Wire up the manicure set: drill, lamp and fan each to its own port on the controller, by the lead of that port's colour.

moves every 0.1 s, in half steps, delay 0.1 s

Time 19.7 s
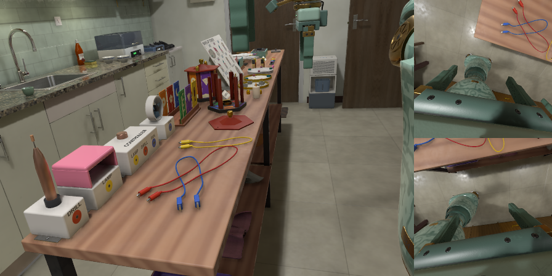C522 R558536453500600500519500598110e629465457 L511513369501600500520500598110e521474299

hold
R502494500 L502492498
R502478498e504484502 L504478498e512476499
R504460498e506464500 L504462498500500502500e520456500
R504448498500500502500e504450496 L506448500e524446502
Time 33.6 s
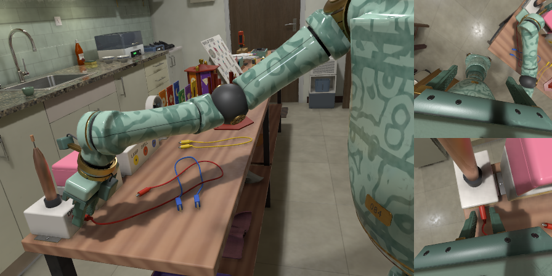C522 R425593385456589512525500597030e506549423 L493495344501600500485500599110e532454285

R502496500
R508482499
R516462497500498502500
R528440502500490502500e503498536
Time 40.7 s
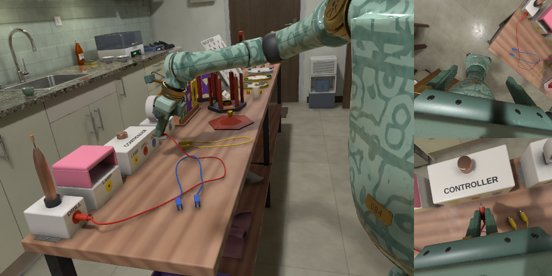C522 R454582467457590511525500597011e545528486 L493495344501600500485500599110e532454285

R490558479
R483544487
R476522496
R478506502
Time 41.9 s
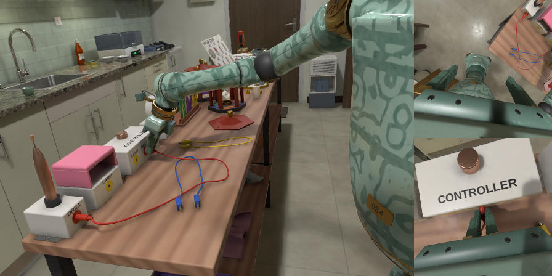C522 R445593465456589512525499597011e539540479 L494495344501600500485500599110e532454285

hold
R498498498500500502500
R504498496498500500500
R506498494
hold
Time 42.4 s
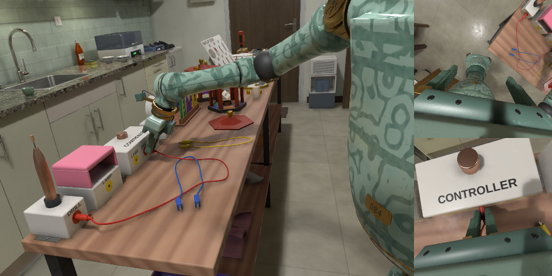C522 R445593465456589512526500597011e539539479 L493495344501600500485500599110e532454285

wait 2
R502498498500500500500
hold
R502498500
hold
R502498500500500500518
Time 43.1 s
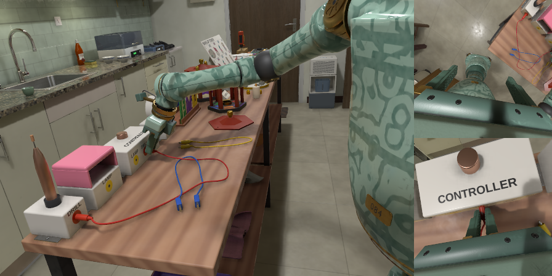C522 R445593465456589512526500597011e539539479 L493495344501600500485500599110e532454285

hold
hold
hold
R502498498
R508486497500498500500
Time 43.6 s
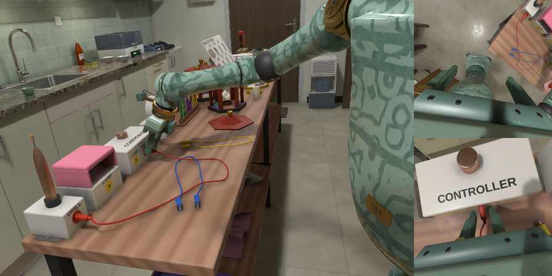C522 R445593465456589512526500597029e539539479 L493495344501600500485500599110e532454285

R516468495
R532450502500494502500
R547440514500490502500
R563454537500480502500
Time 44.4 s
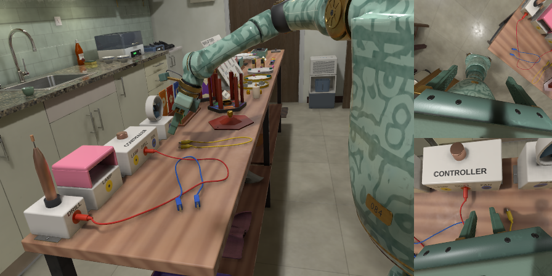C522 R464582477453588501503500600029e553507492 L493495344501600500485500599110e532454285

R533504539500484500500
R518504521500492500500
R509502509
hold
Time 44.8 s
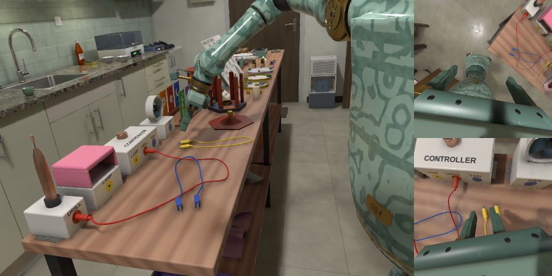C522 R470583483453588496492500600029e555493491 L493495344501600500485500599110e532454285

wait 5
R500498500
hold
hold
R500512498
R500528496
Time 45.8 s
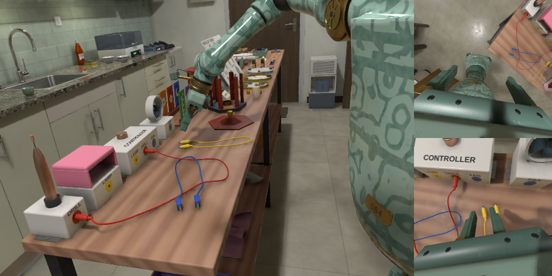C522 R470583483453588496492500600029e555492491 L493495344501600500485500599110e532454285

R502544496
R502552496500502500500
R502550498
R502540498
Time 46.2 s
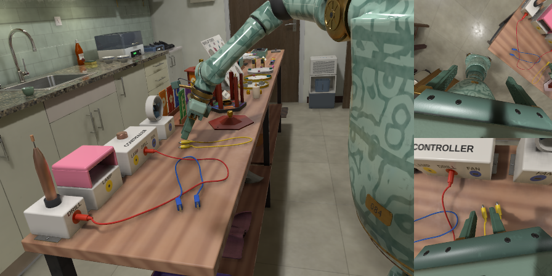C522 R470591483453588496493500600029e554500492 L493495344501600500485500599110e532454285

R500528500
R500520498
R500510498
R502502500
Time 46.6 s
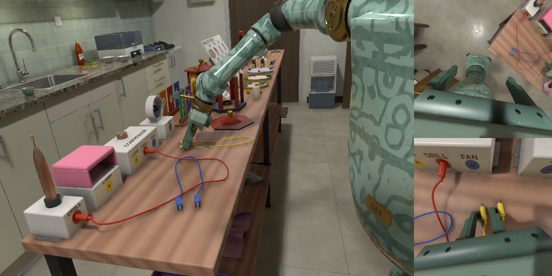C522 R470599482453588497493500600029e554507492 L493495344501600500485500599110e532454285

hold
hold
hold
R500500500500500500471
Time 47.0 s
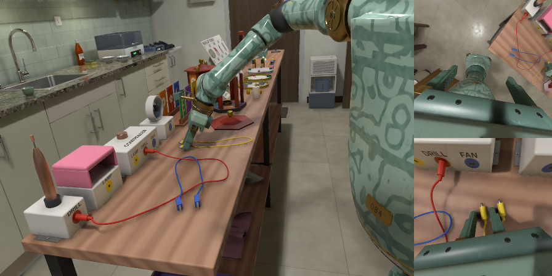C522 R470599482453588497493500600029e554507492 L493495344501600500485500599110e532454285

hold
R500498500
hold
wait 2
R500482498
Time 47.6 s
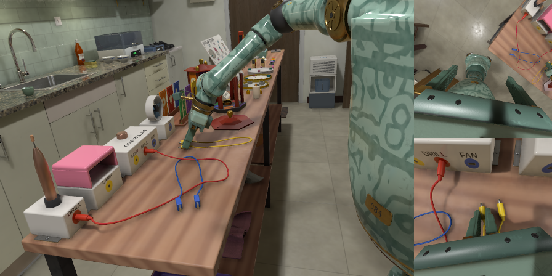C522 R470599482453588497493500600011e554508492 L493495344501600500485500599110e532454285

R498464496
R491442485500502500500
R482432471500506500500
R468438451500514500500
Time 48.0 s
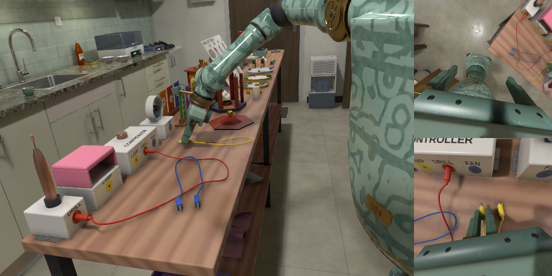C522 R469592481453588497494500600011e554502492 L493495344501600500485500599110e532454285

R455454432500520500500
R448472424500524502500
R444482423500526502500e462642471
R446488426500526502500
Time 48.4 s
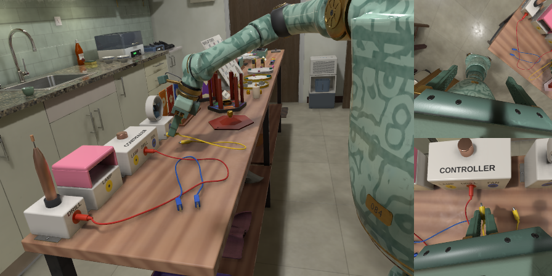C522 R461582468453588503507500600011e553514492 L493495344501600500485500599110e532454285

R453488432502522502500
R466492449502516502500
R479494466502510502500
R491498483
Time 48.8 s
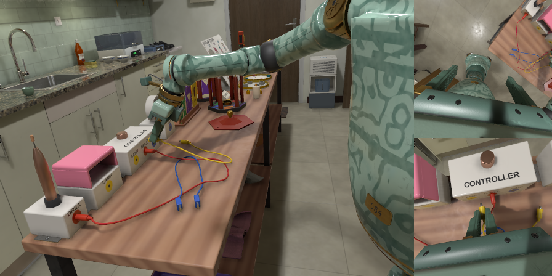C522 R451580455453588511523500597011e542534482 L493495344501600500485500599110e532454285

R498498496500502500500
hold
R502500500
hold
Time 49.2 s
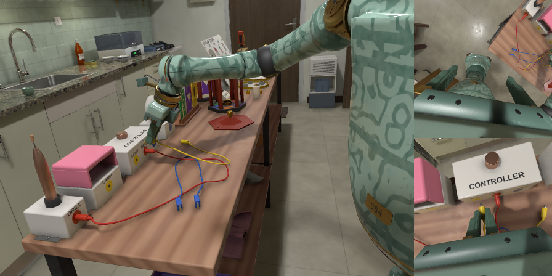C522 R450580453453587512525500597011e539536481 L493495344501600500485500599110e532454285

hold
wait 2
R498516494
R495536488
R491554481
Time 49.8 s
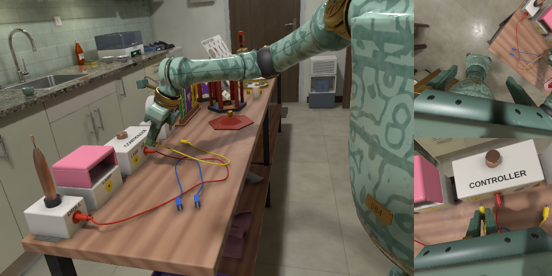C522 R450582452453588512525500597011e539537480 L493495344501600500485500599110e532454285

R487558481502500502500
R483542489
R478522496
R478506502
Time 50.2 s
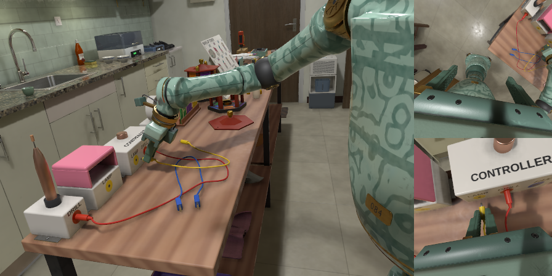C522 R446592449453587513525499597011e537544475 L493495344501600500485500599110e532454285

R480500504500500502500
R482498505
R484496505500500502500
R481498507
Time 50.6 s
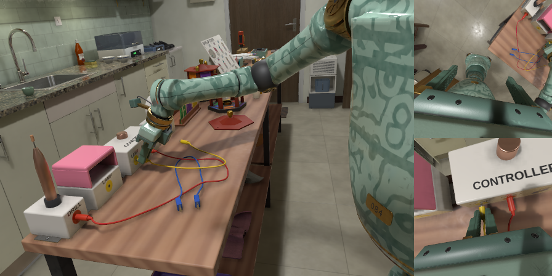C522 R443593450452587513525500597011e535545473 L494495344501600500485500599110e532454285

R479498506500500504500
hold
R488498503
hold
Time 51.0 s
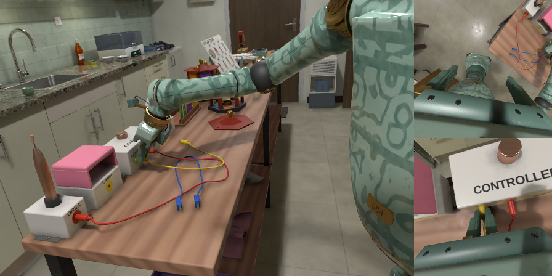C522 R441593450452587512525500597011e534545472 L494495344501600500485500599110e532454285

hold
R496498502502500502500
R504500500500500500500
R506500498
hold
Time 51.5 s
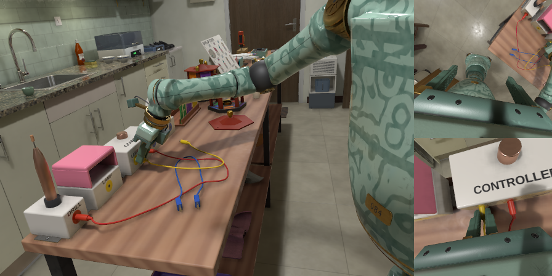C522 R441593450452587512525500597011e534545472 L493495344501600500485500599110e532454285

hold
R502498500500500500500
hold
hold
hold
R502498500
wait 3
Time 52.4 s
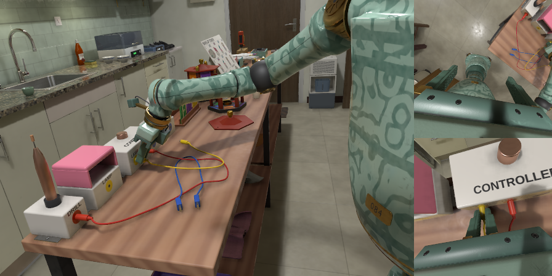C522 R441593450452587512525500597011e534545473 L493495344501600500485500599110e532454285

R502498500500500500510
hold
hold
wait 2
R506490498
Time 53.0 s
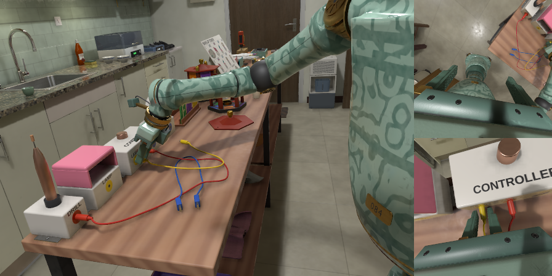C522 R442593450452587512525500597021e534545473 L493495344501600500485500599110e532454285

R514474495500500498500
R525450488498494496500
R534430479498486496500
R537440467500470496500
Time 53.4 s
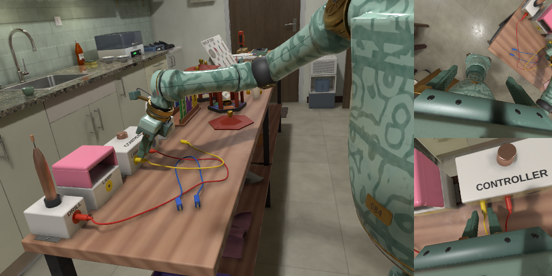C522 R445585449453588511522500598021e535543475 L493495344501600500485500599110e532454285

R534466452500450496500
R529490442498436498500
R527500440498432500500
R527504440500430500500
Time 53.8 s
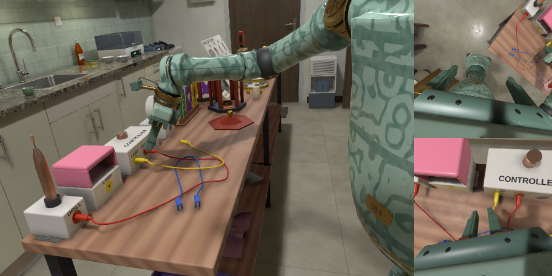C522 R452579439453588493486500599021e539537480 L493495344501600500485500599110e532454285

R529506442500430500500
R529506440500432498500
R531506442498432498500
R531504442498432500500
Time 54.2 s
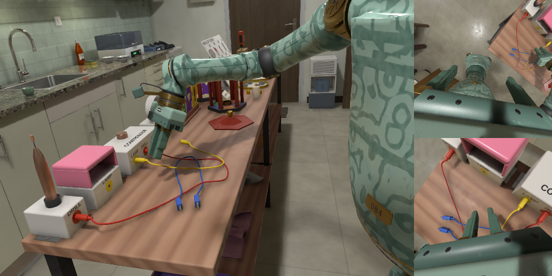C522 R458580426462588472440500580021e540537480 L493495344501600500485500599110e532454285

R530504444500432500500
R530504444500432500500
R530504446500432500500e474524472
R532506446500432500500
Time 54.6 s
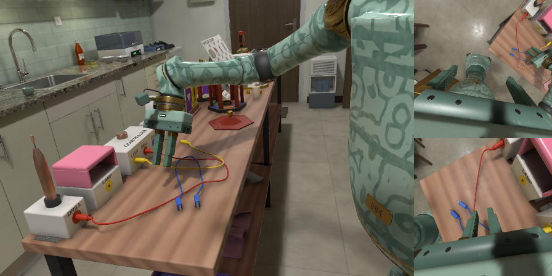C522 R464582415480588457409500542021e537539478 L493495344501600500485500599110e532454285

R534506446500432500500
R532504452500436498500
R527504458500442498500
R521502467500454500500
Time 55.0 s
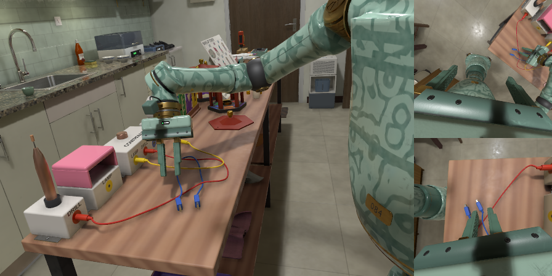C522 R471583404502588453400500495021e530544471 L493495344501600500485500599110e532454285

R516502475500468500500
R511500487500482500500
R506500494500492500500
hold
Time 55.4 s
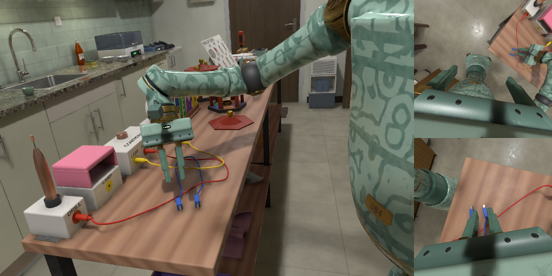C522 R474583400512588455403500475021e526545466 L493495344501600500485500599110e532454285

hold
hold
R502504500497500510500
R504508500494500520500
R508512501492500527500
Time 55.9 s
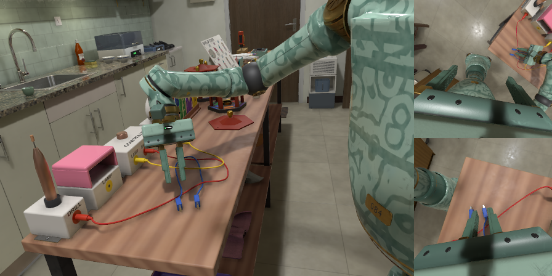C522 R474584400508588454403495474021e527545467 L493495344501600500485500599110e532454285

R508514501491502533500
R508514501491502537500e565528521
R508512499491500537500
R508514499491500537500
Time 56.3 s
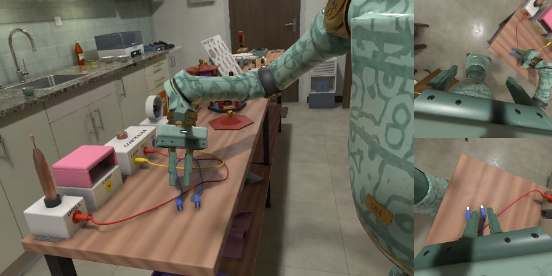C522 R475587400487584448407471476021e538550472 L493495344501600500485500599110e532454285

R508518501491500533500
R506530500494500524500
R504540500497500512500
R502538498
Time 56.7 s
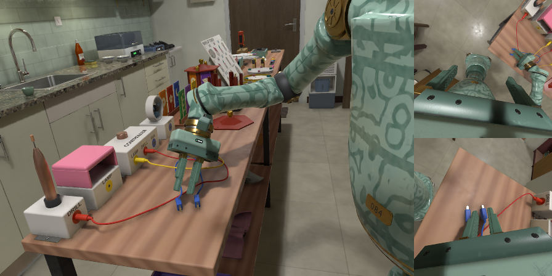C522 R476592400470577444416451478021e550555474 L493495344501600500485500599110e532454285

R500528500
R502514500500500500500
hold
hold
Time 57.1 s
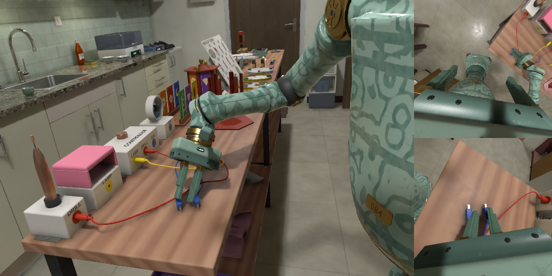C522 R476596400469576443416450479021e553557472 L493495344501600500485500599110e532454285

hold
R494504498
R488504495
R484506495
R484506495
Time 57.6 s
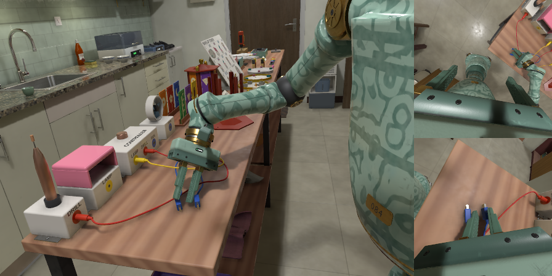C522 R475596400469576443416450479022e552557472 L493495344501600500485500599110e532454285

R490506497
hold
hold
R500502500503500490500
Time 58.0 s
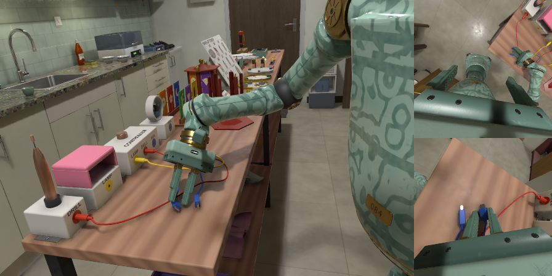C522 R472597399469576443416450479022e550558470 L493495344501600500485500599110e532454285

R496502500505500482497
R494504498506500474496
R492504497508500469500
R492506497509500465500
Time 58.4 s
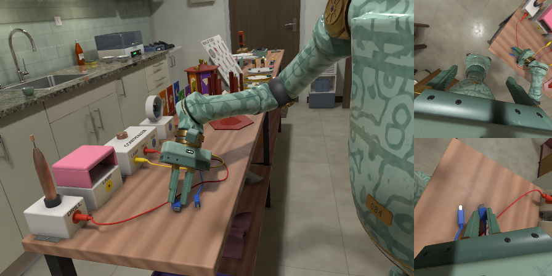C522 R472597399477581446411460477018e544557469 L493495344501600500485500599110e532454285

R492506499509502467500
R494506500509502467500
R496506500508500469500
R496506500506500474500
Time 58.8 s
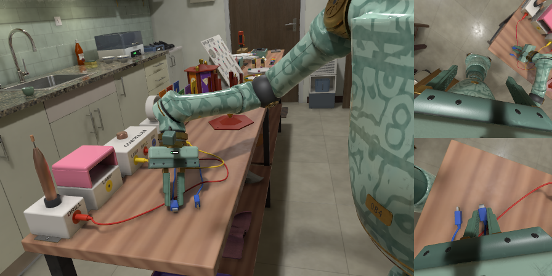C522 R470598399498587451404485476018e533554464 L493495344501600500485500599110e532454285

R496504500506500480500
hold
hold
hold
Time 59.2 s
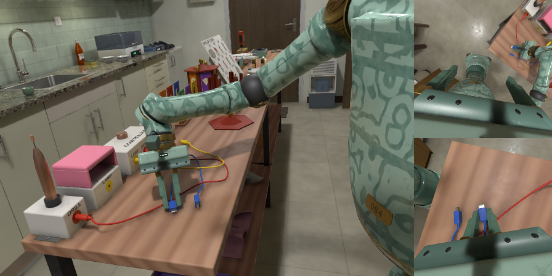C522 R470599399512588454403500475018e526552460 L493495344501600500485500599110e532454285

R500500500500500500491
R500500500500500500491
R500500500500500502492
R500500500500500502500
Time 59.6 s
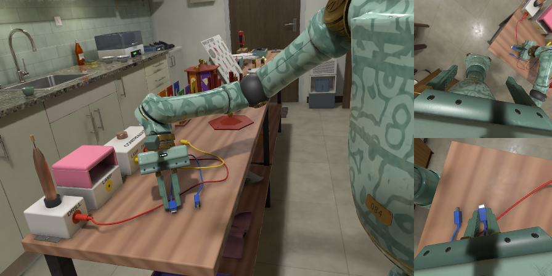C522 R470599399512588454403501475017e526552460 L493495344501600500485500599110e532454285

hold
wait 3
R500484504
R499462510500502500500
R498436522500508500500
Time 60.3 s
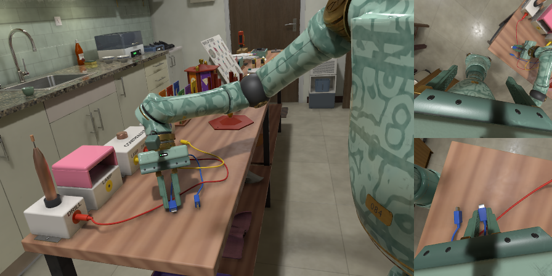C522 R470598399512588454403500475017e526551461 L493495344501600500485500599110e532454285

R495426534500516500500
R490440557500536500500e525468546
R488464577500554500500
R485482589498564500500
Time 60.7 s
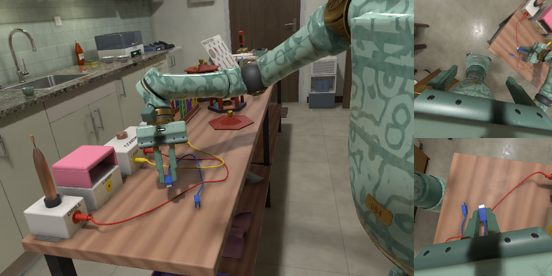C522 R468585406505589454401500489017e528544468 L493495344501600500485500599110e532454285

R485490589498566500500
R485496591500568500500
R485496591502568500500
R485494591502568500500
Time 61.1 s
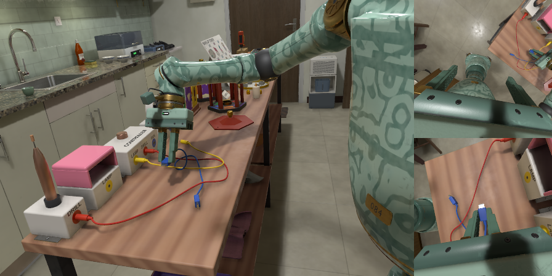C522 R465583425483588456407500536017e540537480 L493495344501600500485500599110e532454285

R485494593500568500500
R487494595500568500500
R487494595500566500500
R489494595502568502500
